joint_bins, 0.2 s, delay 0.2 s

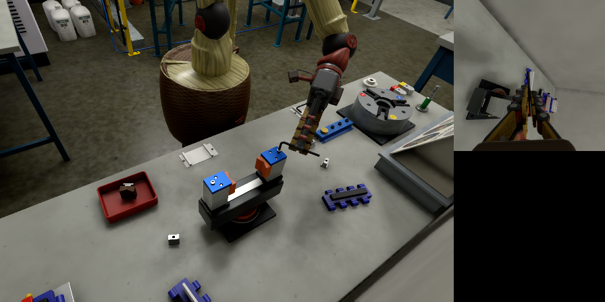R joints 7 -11 55 89 -79 55 36, 558 -288 238, 20 -84 -50, 11 -49 86, 4. Torso joints 207. Camera 684 -769 692, -39 56 -73, 78 63 7

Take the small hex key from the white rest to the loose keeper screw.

128 129 128 128 127 128 129 0 128
